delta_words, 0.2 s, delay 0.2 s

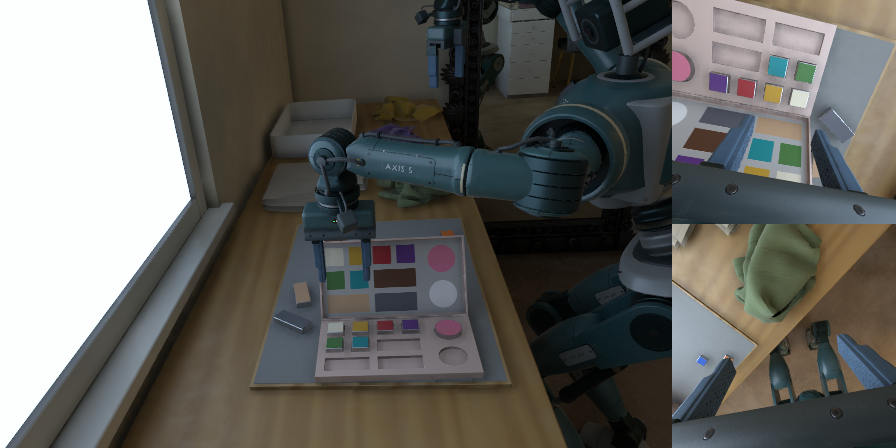R 244 293 1329, 0 100 0, 64 0 77, 110. L -24 475 768, 0 100 -1, -100 0 7, 62. Base. Camera 605, -4 45 89, 100 8 0

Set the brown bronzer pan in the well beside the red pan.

R right 0 L left 15 up 44 away 70 cw 4 open 24 B500500500
